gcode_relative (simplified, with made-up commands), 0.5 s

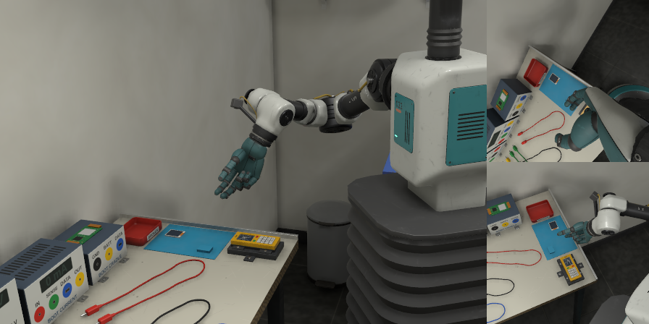R 425 -238 1022, 72 56 -41, 0 -59 -81, 57, tips 15 11 124, 24 83 125, 6 83 125, -10 40 65, -21 39 59. Base. Camera 588 1026 1545, -16 -93 -34, -98 19 -5

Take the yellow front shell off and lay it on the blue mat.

G91 G1 X-0.6 Y-4.0 Z-15.8 A28.5 B12.5 C-34.0 S59.7
